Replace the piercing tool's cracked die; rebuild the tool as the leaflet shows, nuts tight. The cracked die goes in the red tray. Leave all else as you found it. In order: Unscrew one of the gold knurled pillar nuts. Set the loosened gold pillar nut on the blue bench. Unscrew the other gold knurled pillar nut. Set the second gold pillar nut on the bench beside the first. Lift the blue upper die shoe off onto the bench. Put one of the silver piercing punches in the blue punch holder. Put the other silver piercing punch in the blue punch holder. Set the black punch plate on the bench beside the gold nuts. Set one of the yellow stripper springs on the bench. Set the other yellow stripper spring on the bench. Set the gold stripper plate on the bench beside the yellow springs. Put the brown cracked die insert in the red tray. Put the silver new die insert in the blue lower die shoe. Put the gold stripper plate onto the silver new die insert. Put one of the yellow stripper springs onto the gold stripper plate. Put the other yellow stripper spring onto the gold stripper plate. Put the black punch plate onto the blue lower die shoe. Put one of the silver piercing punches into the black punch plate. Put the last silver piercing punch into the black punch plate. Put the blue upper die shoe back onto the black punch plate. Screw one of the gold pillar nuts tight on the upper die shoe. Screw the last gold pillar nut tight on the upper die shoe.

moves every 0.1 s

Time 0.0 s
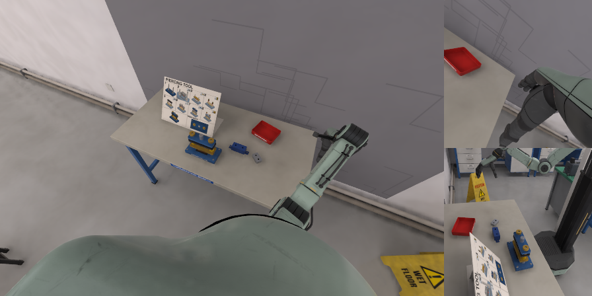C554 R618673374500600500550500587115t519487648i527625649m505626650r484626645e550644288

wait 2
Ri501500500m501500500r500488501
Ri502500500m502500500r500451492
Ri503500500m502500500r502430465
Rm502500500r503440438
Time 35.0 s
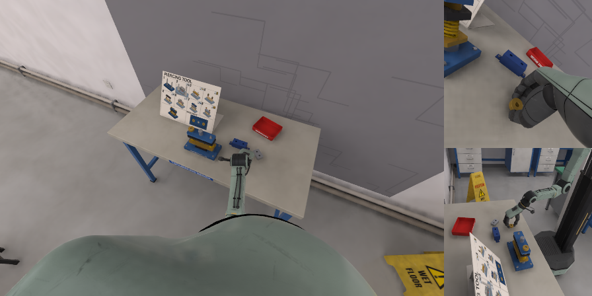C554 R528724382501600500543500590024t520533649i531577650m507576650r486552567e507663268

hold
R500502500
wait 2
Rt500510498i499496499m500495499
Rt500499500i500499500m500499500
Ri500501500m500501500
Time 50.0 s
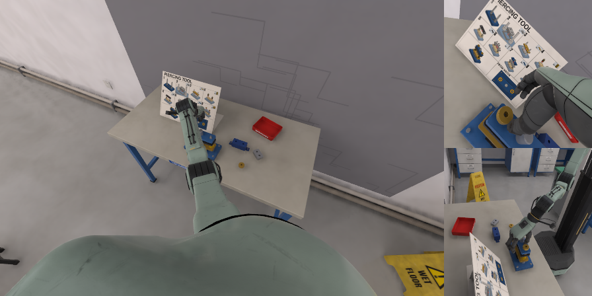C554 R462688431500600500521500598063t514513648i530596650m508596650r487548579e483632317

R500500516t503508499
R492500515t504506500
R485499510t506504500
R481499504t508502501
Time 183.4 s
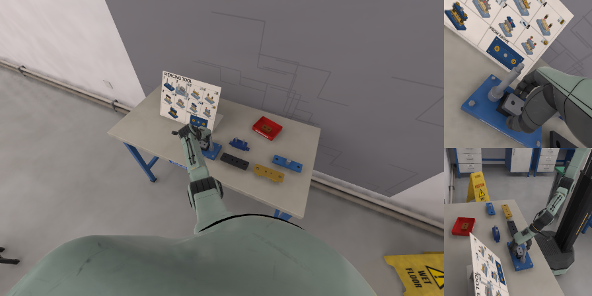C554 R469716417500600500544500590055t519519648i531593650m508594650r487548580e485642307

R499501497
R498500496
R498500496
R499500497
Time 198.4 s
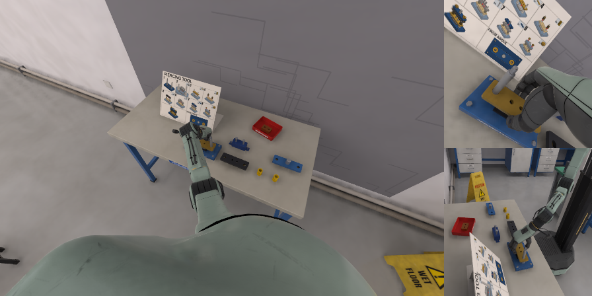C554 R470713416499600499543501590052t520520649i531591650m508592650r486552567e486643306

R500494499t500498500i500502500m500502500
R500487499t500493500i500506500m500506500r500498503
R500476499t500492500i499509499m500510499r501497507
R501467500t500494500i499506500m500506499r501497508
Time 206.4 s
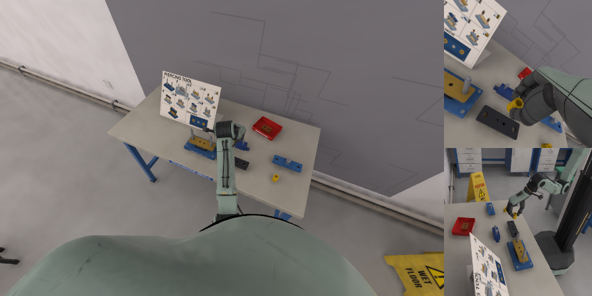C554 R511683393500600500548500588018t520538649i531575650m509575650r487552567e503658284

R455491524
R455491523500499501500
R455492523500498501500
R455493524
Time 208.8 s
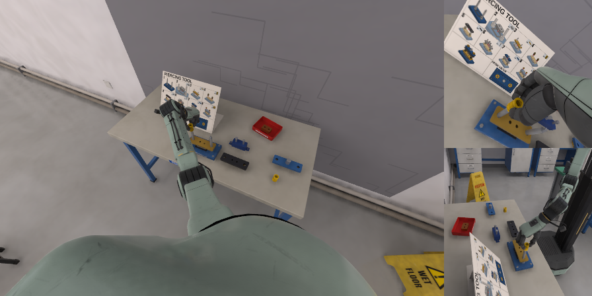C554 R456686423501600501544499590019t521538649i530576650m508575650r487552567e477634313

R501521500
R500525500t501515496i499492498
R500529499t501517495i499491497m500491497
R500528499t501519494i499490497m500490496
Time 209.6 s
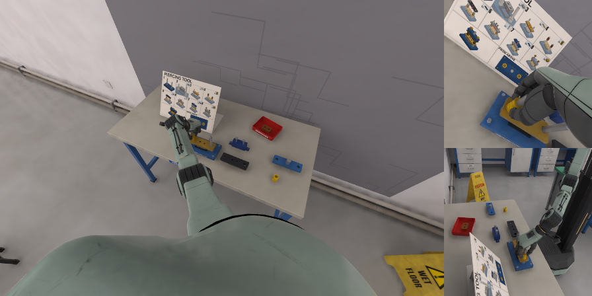C554 R456706422501600501544499590018t520538649i531575650m508575650r487552567e477633314

Rt501514496i499493498m500493497
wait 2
Rt501507498i499496499m500496499
Rt500501500i499500500m500499500
Rt500499500i500501500m500501500
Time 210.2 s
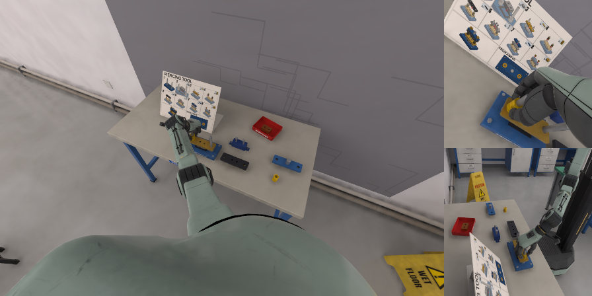C554 R456706423501600501544499590020t520537649i531576650m508575650r487552567e477633314

Ri500501500
Ri500501500m500501500
Rt500499500i500501500m500501500
R500495500t500495500i500505500m500505500r500500501
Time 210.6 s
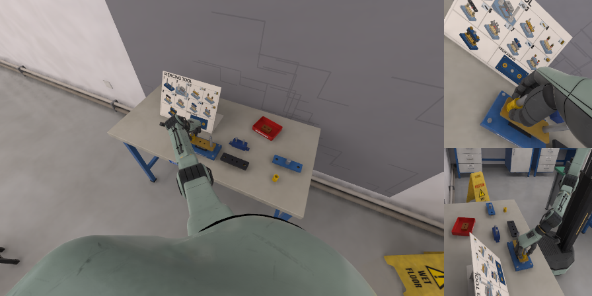C554 R456706422501600501544499590024t520535649i531578650m508577650r487552567e477633314

R500488500t500490500i500508500m500510500r500498505
R500477499t500490500i500509500m500510500r500498506
R501468499t500494500i500505500m500505500r500499506
R503459499r500499507
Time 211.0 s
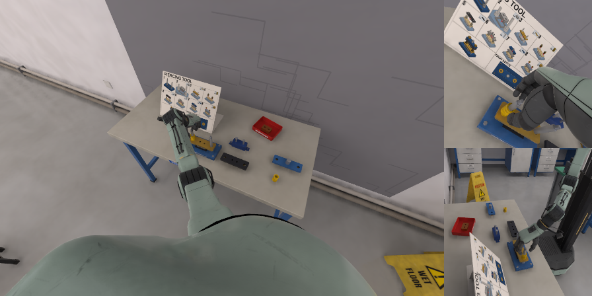C554 R456694422501600501544499590043t520525649i531587650m508587650r487550574e477635312

R507455497r500499506
R514458493
R523464488t500501500r500499502
R533474483
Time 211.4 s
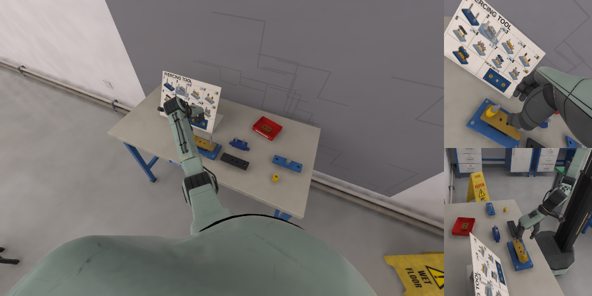C554 R464676418500600502544498590042t520525649i531587650m508587650r487549579e481638309

R541483480499501500500
R545492477
R546499476
R546505476499501499500
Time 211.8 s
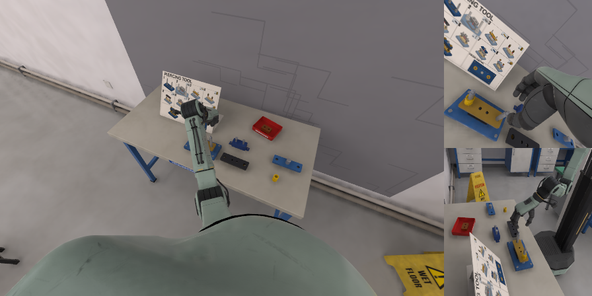C554 R483673408500600502544498590042t520526649i531587650m508587650r487548579e490647301

R546508477
R546510477499501500500
R545512477499502500500
R545514477
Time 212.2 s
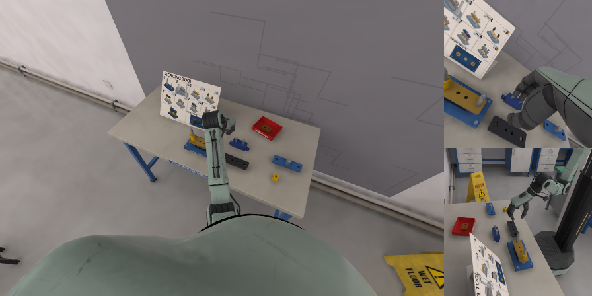C554 R501677399500600501546499589042t520526649i531587650m508587650r487548579e499655291

R544516478499501500500
R544517478
R543517478
R543517477500501500500
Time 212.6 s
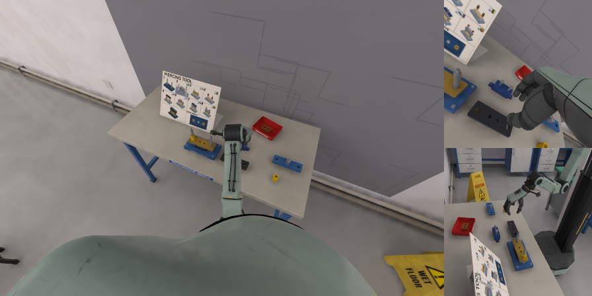C554 R520684389500600500547500588042t520526649i531587650m508587650r487548579e506660280

R543517477500502500500
R543518478
R542518479500501499500
R543518478
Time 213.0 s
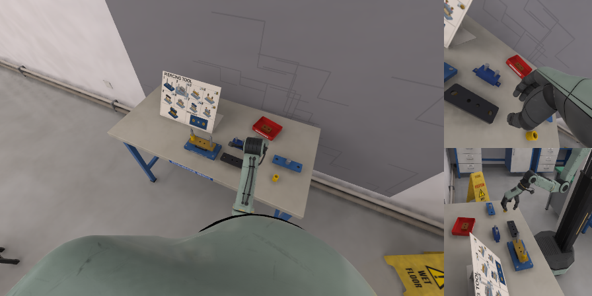C554 R542693377500600501548499588042t520526649i531587650m508587650r487548579e510663270

R543518478
R543517478500501500500
R542517478499502500500
R539516480
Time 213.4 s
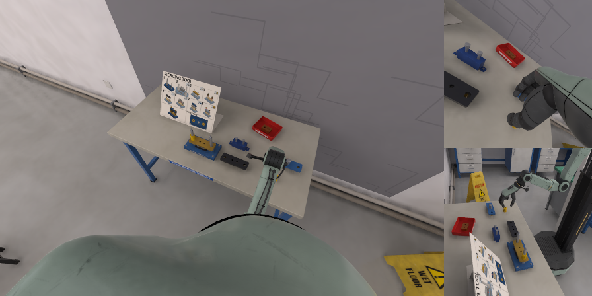C554 R560701367499600500550500587042t520526649i531587650m508587650r487548579e513664264

R534515482
R527514485
R520513489
R512511494
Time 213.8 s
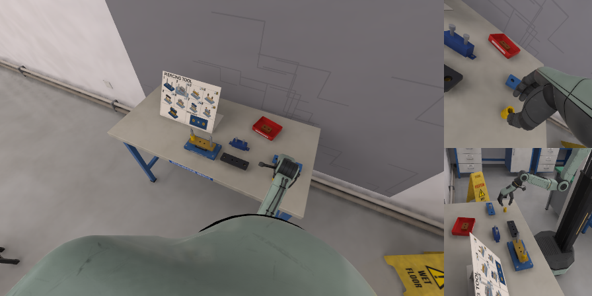C554 R571707362499600500550500587042t520526649i531587650m508587650r487548579e515664261

R506509497
R502505499
hold
hold
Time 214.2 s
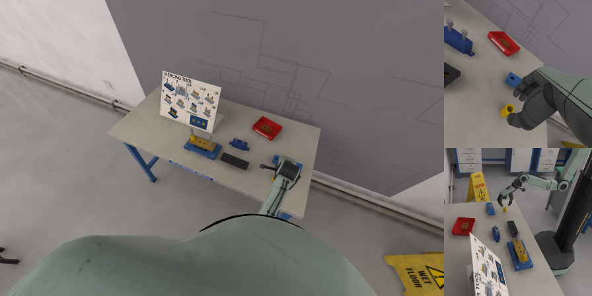C554 R572709361500600500550500587042t520526649i531587650m508587650r487548579e516664261

R500504500
R499508500
R499514499
R500518500
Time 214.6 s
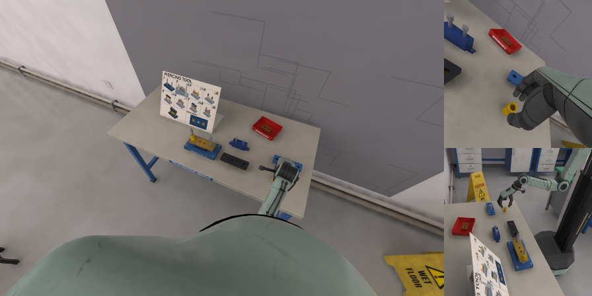C554 R572714361500600500550500587042t520526649i531587650m508587650r487548579e515664260

R500518500
R500515500
R500511500
R500507500
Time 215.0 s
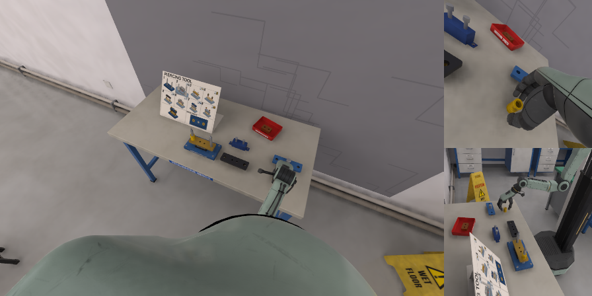C554 R572720361500600500550500587042t520526649i531587650m508587650r487548579e515664260

R500503500
hold
hold
Rt499505500i500496500m500496500
Rt499506500i500494500m500494500
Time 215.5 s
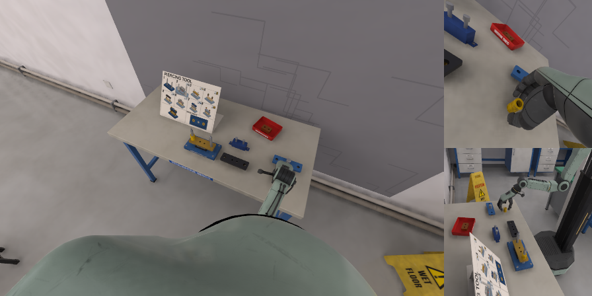C554 R572720361500600500550500587040t520527649i531586650m508586650r487548579e515665260

Rt500506500m500494500
Rt500506500i500494500m500494500
Rt500505500i500494500m500494500
Rt500505500i500494500m500494500
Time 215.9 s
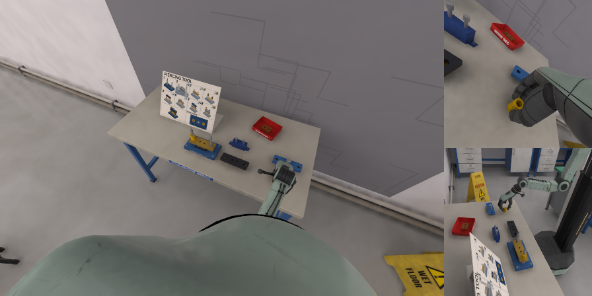C554 R572720361500600500550500587023t520535649i531577650m508577650r487548579e515665260

Rt500505500i500494500m500494500
Rt500502499i500499499m500498499
Rt501509497i499496498m499496497r500500499
Rt501517494i499493497m499493496r500500496
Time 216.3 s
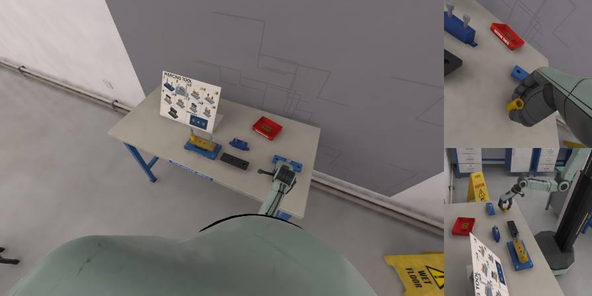C554 R572720361500600500550500587021t520535649i531575650m508576650r487548579e515664260

Rt502523493i498490497m499490496
Rt502521494r500500496
Rr500500497
Rt501519494m500489496r500500497
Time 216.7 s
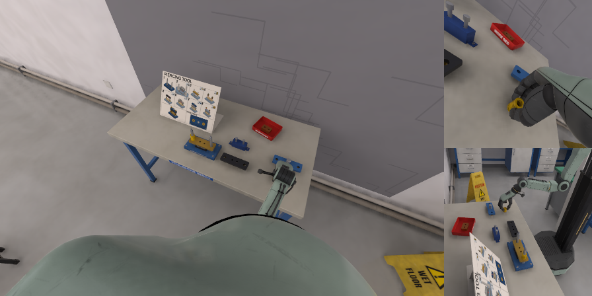C554 R572720361500600500550500587018t520538648i531575650m507576650r487548574e515664260

Rt501513496i499493498m500492497r500501497
Rr500501497
Rr500501497
R500497500r500501497
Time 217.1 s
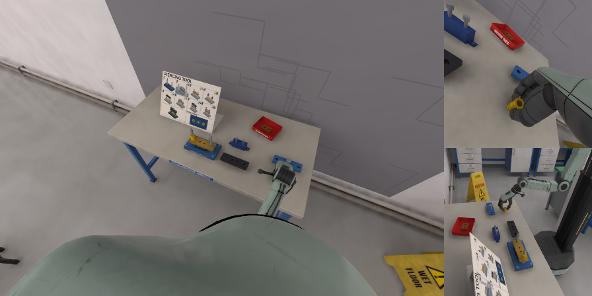C554 R572720361500600500550500587019t520537648i531575650m508576650r487549570e515664260

R500492500
R498484501
R493476503t500513496r500502499
R484473508
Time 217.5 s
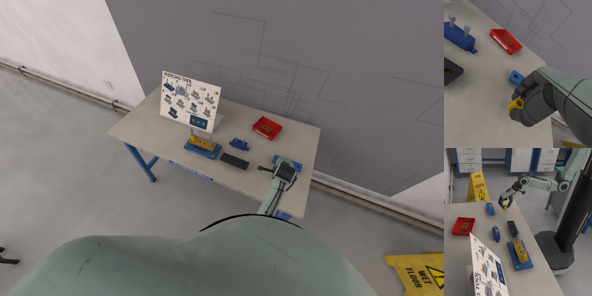C554 R571714361500600500550500587019t520537648i531575650m508576650r487551568e515664260

R474473515t501514496
R466476519500499500500t502517496i499492498m500491497
R460480522t502519494i499491497m500490496
R458483523500499500500m500489496
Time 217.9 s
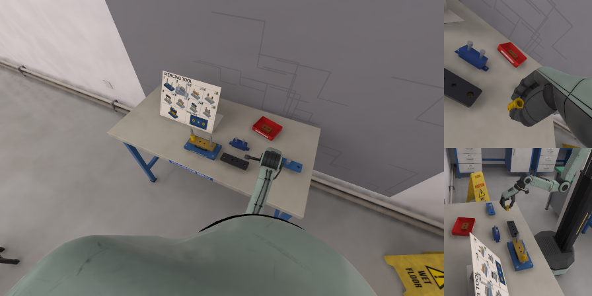C554 R557703369500600500549500587018t519537648i531574650m508576650r487552568e513664263

R458484522t502519494i498491497
R458485522500499501500
R458484523500498501500
R457485523
